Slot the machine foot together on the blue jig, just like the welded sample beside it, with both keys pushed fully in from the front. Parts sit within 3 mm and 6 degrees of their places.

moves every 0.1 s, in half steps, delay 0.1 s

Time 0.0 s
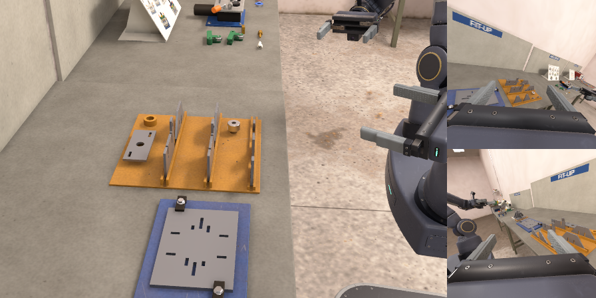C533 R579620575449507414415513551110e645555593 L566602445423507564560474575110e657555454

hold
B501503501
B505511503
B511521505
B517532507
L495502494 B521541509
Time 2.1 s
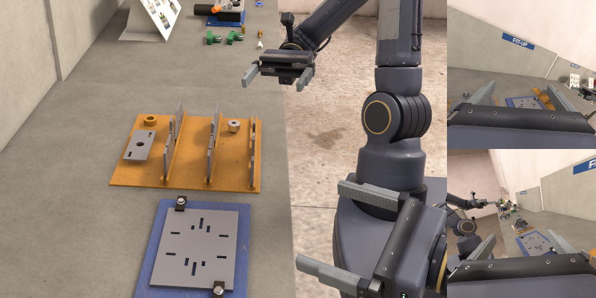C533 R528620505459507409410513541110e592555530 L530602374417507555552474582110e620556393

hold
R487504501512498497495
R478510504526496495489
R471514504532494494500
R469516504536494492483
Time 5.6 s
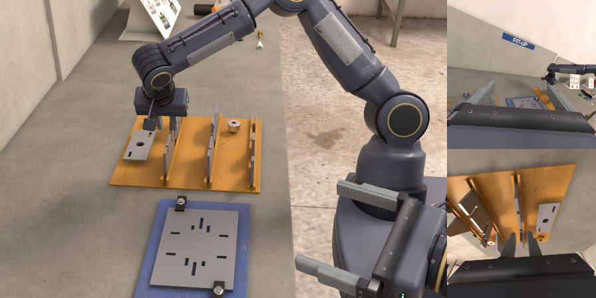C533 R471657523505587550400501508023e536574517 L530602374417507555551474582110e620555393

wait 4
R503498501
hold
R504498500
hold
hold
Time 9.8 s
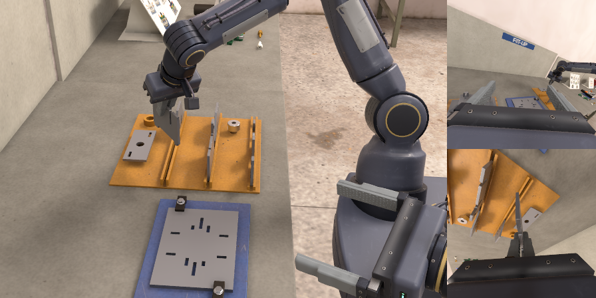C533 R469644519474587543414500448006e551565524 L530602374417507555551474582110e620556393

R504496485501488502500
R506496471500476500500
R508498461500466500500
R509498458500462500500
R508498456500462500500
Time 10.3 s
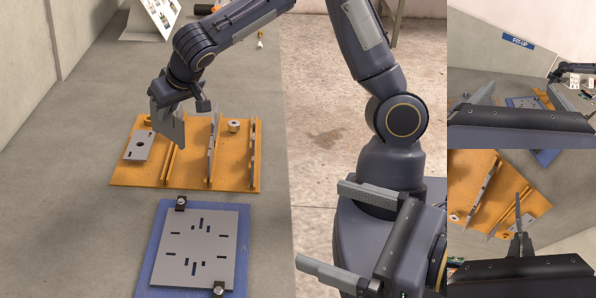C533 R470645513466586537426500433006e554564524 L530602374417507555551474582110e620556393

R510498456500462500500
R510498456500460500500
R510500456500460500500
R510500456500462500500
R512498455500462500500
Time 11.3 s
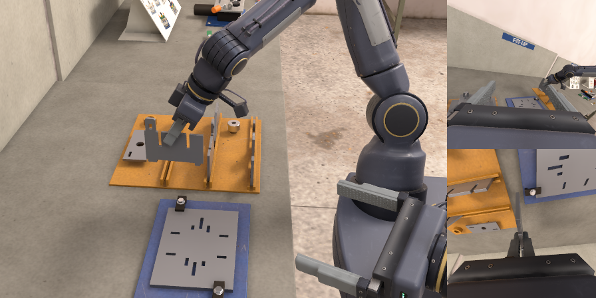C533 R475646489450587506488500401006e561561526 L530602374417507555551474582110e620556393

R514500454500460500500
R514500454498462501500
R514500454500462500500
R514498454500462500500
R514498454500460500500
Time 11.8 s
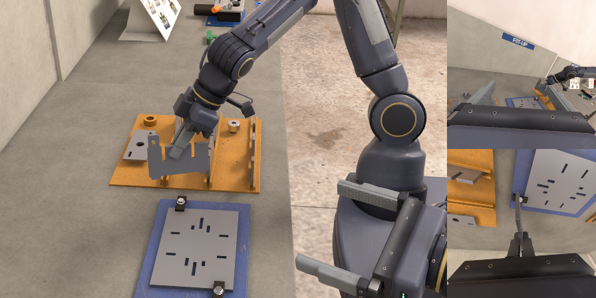C533 R478647477452587488524500403006e560563530 L530602374417507555551474582110e620555393

R515498456500460500500
R515500456500460500500
R514498454500462500500
R515498456500462500500
R515498456498460501500e472530520
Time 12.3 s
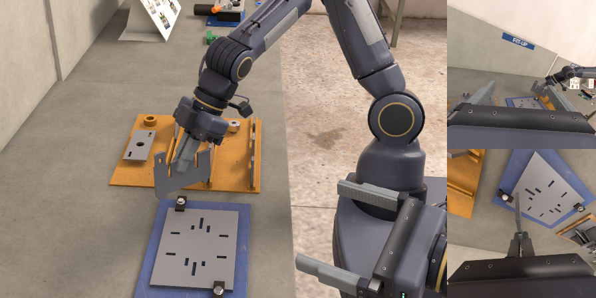C533 R481647463460587470560500420006e555568534 L530602374417507555551474582110e620555393

R515502460498462501500
R515504460500462500500
R514506463500462500500
R514508463500460500500
R514514467500462500500
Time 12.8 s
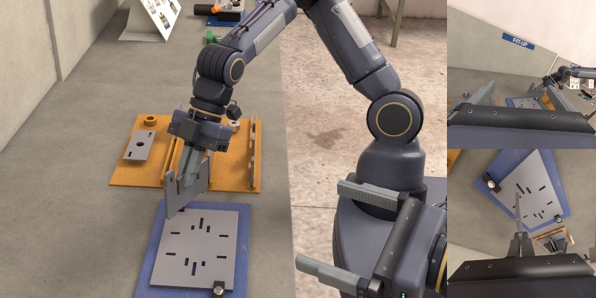C533 R484649454472587459582500443006e548575537 L530602374417507555551474582110e620556393

R510520469500462500500
R509526472498460501500
R507530477498460501500
R506534480500462500500e455560503
R505534482500468500500
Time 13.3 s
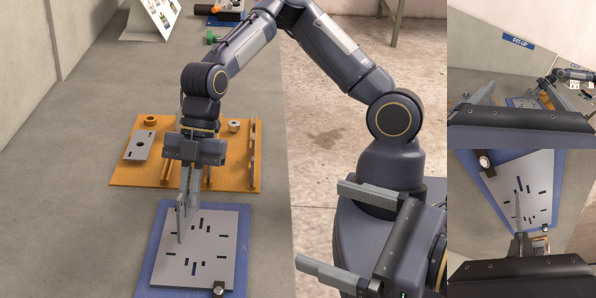C533 R486656447488587452597500476006e537587538 L530602374417507555551474582110e620556393

R505532487500474500500
R504526494500484500500
R504518498
R503510501
hold
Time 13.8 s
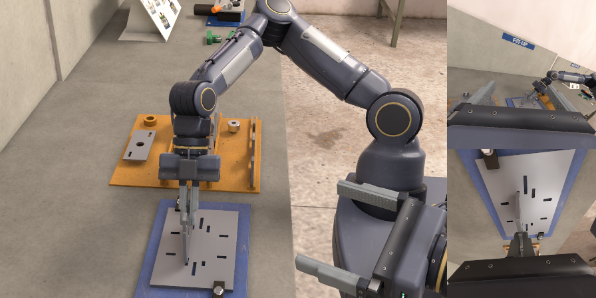C533 R487664444496587451600500492006e530596538 L530602374417507555551474582110e620556393

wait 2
R503496501
R503498501499500503500
R503502501
R503504501
R503506501
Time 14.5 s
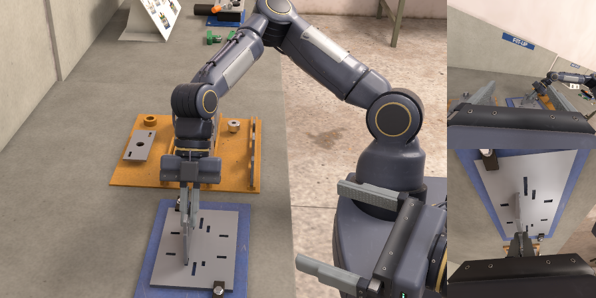C533 R487665444495587450600501492006e530597538 L530602374417507555551474582110e620556393

R503506501
R503506501
R502506499
R503502501
hold
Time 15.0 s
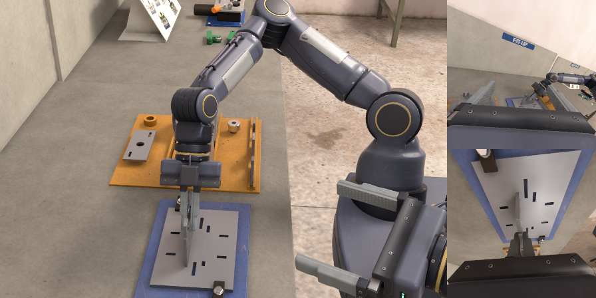C533 R487667444495587450600501492006e530598538 L530602374417507555551474582110e620556393

hold
R502502499500500500510
R502502499500500500508
hold
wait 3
R502482504
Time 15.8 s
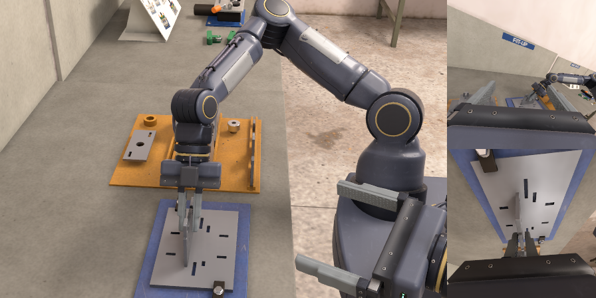C533 R487668444496587450600501492014e529598538 L530602374417507555551474582110e620556393

R503456505
R505438524
R510436550
R514454582500500500503e554486554
R518478600e560498563
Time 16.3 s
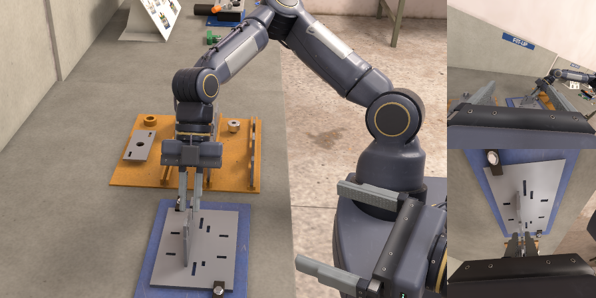C533 R487657450495587450600501492014e535593542 L530602374417507555551474582110e620556393

R519494608499500498504e565504565
R518498611e567504559
R520500610500500500505e569506554
R519500612502500499500e569508550
R518500611
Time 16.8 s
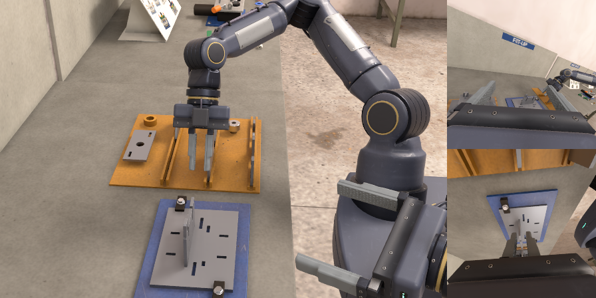C533 R492654478495586450600501492019e553593558 L530602374417507555551474582110e620555393

R516500611
R516500611500500500503
R515500610
R511508594
R507522563e519524518
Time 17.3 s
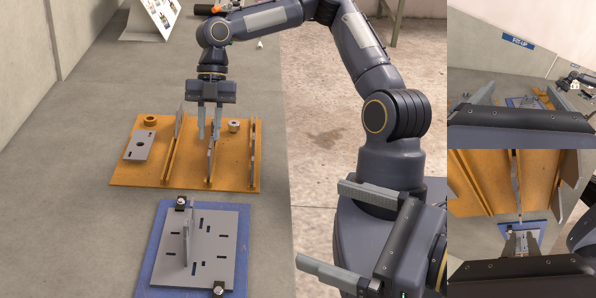C533 R496654507496587450600500492022e570595567 L530602374417507555551474582110e620555393

R504524531
R501512511
R501502502
hold
hold
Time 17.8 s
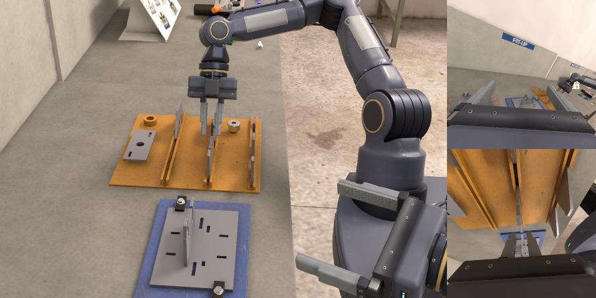C533 R497658516496587450600500492022e573598570 L530602374417507555551474582110e620555393

hold
hold
R501498497
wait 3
R501516497
R501534497500498500500
R502542499
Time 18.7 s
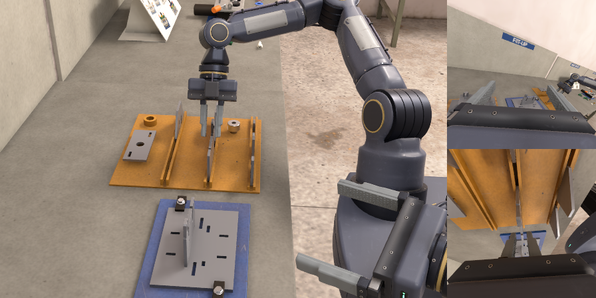C533 R496660516496587450600500492022e572599570 L530602374417507555551474582110e620555393

R502536499
R502530499
R500522500
R500510500
R502502499
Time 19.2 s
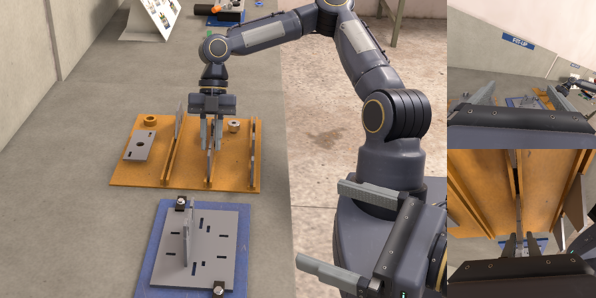C533 R496669516497587450600500493022e571603571 L530602374417507555551474582110e620555393

hold
R502498499500500500478
hold
hold
hold
hold
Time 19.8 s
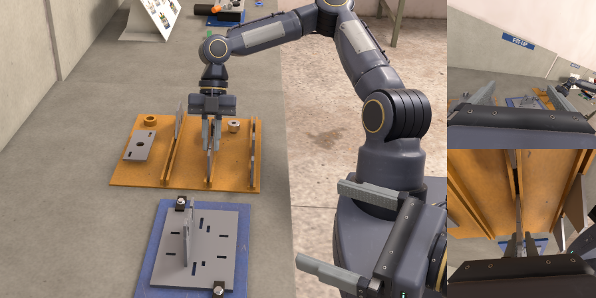C533 R496669516497587450600500493007e571603571 L530602374417507555551474582110e620555393

hold
R501488497
R500466496
R499448478
R500438452
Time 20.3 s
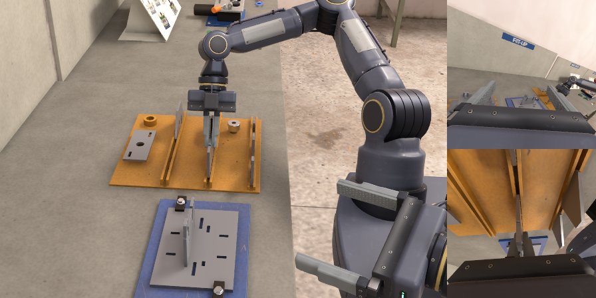C533 R496665516496587450600500492006e571602571 L530602374417507555551474582110e620555393

R500452423e477472480
R499472403e466482478
R500490394e456488476
R501494392e449486471
R501496394e445486466
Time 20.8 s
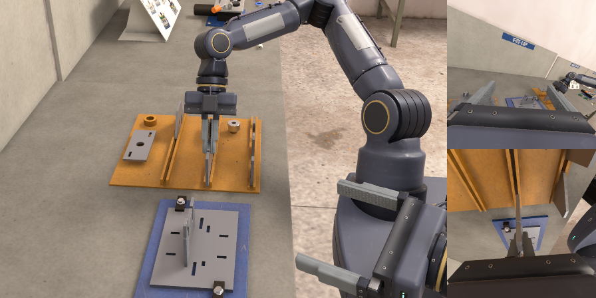C533 R496657493497587450600500493006e564595565 L530602374417507555551474582110e620556393

R501496392e442488461
R500496390e437490454
R499496393
R501498392
R501502392
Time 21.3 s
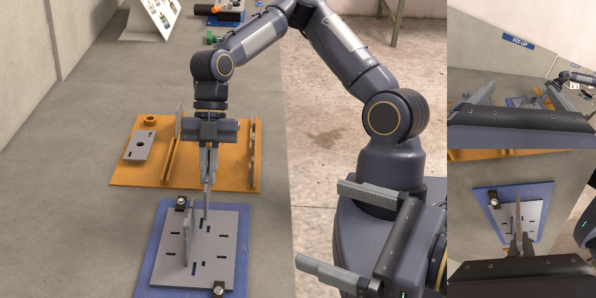C533 R495657464497587450600500493006e548592554 L530602374417507555551474582110e620555393

R498510406
R498522424
R498528453e463516468
R500524480
R499512498
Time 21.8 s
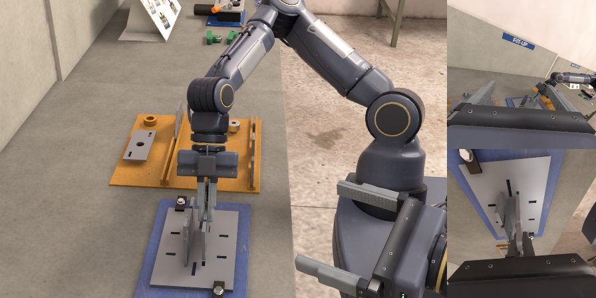C533 R495663444497587450600500493006e534592540 L530602374417507555551474582110e620556393

R501502502
hold
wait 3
R503496503
hold
hold
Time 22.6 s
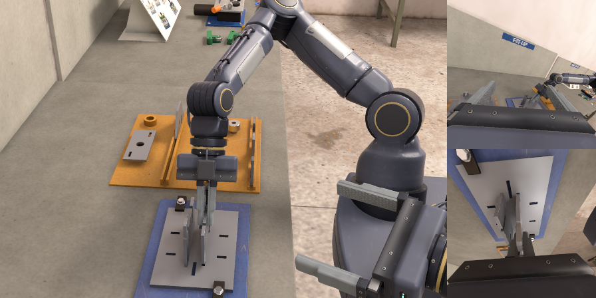C533 R495664445497587450600500493006e533593540 L530602374417507555551474582110e620556393

hold
R503500501501502502500
R503502501
R503502501
R503504501
R503506501
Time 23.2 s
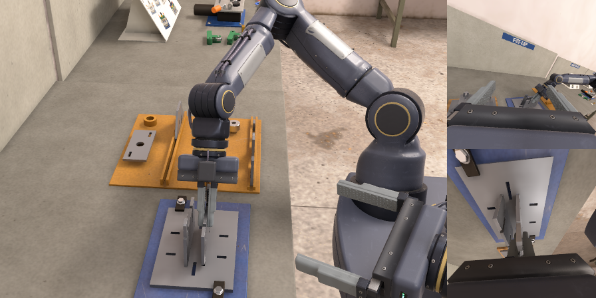C533 R495665445496587451600500492006e534593540 L530602374417507555551474582110e620556393

R503506501
R502504499
R502504499
R503502501
hold
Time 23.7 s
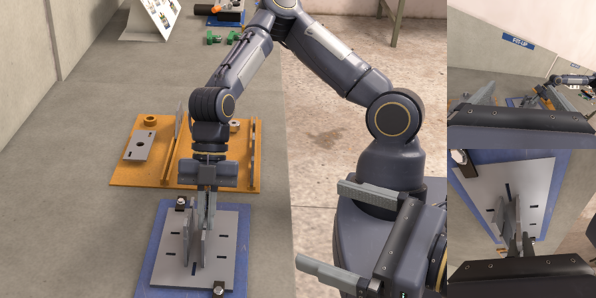C533 R495667445496587450600500492006e533594540 L530602374417507555551474582110e620556393

hold
R503504501502500499510
R502504499502500499508
hold
hold
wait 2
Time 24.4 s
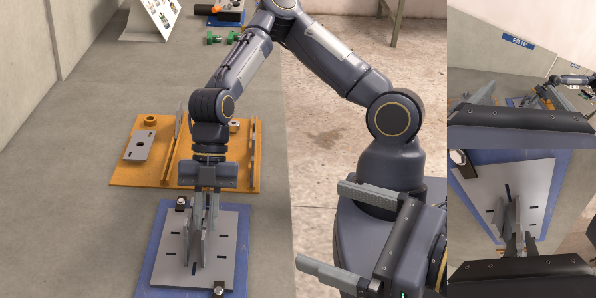C533 R495668445496587451600500492014e533594540 L530602374417507555551474582110e620556393

R502484504
R503460505
R503440521
R505434544504500500500
R507444572509500500500
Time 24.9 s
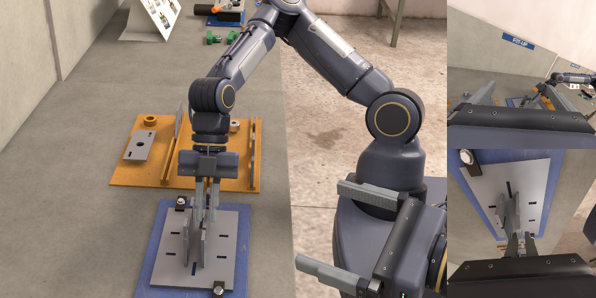C533 R495661446496587451600500492014e536591541 L530602374417507555551474582110e620556393

R510468592513500499500e554482541
R511488605514500498503
R509494610514500498500
R509496610514500498500
R508498609514500498500
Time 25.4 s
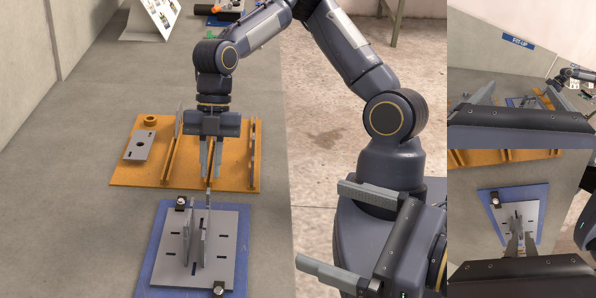C533 R497653470496592461600501492014e551585551 L530602374417507555551474582110e620555393

R506502609514500498500e552494527
R506504612514500498500e547498525
R505504610515498500500e544496519
R506504608515498500500e540494515
R506504609516500497503e536494512
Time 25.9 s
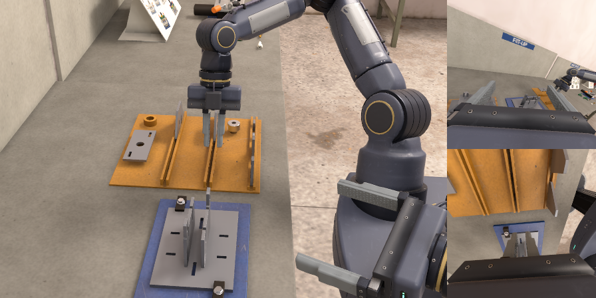C533 R498653499497596472600500492017e564583557 L530602374417507555551474582110e620555393

R505504610516500497500e533496509
R503504611515500500500e530498508
R505504610515500500500e528498509
R506504608515500500500e521500508
R505504610515500500500e519504509
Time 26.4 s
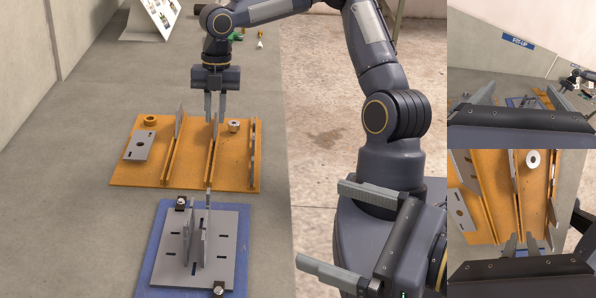C533 R499654529499599485600500492020e573582560 L530602374417507555551474582110e620555393

R505504610514500498500
R505504606514500498503
R505510592514500498500
R504520560509500500500
R500522529504500500500
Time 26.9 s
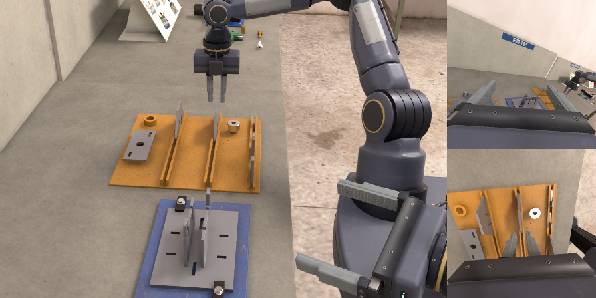C533 R500656557501600498600499492020e577584562 L530602374417507555551474582110e620556393

R501512511503500501500
hold
hold
hold
R501500497
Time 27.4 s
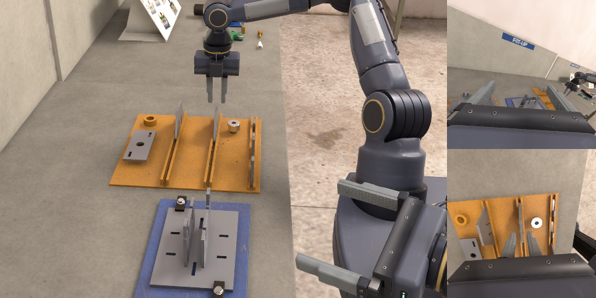C533 R500659561500600500600500492023e577585563 L530602374417507555551474582110e620556393

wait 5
R501498497
hold
hold
hold
R501520497
R502538499e492522512
R500542500e493524514
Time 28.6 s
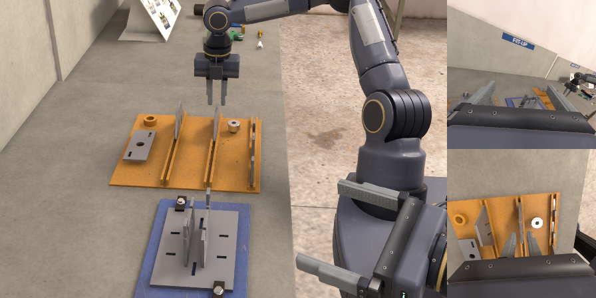C533 R500662560500600500600500493023e576585563 L530602374417507555551474582110e620555393

R500528500
R502514499
hold
R502500499
R501498497500500500477
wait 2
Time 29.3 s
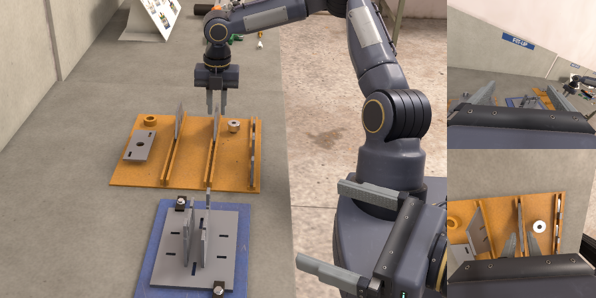C533 R500668560500600500600500492023e575589565 L530602374417507555551474582110e620556393

hold
hold
hold
R502496499
R501476497502502499500
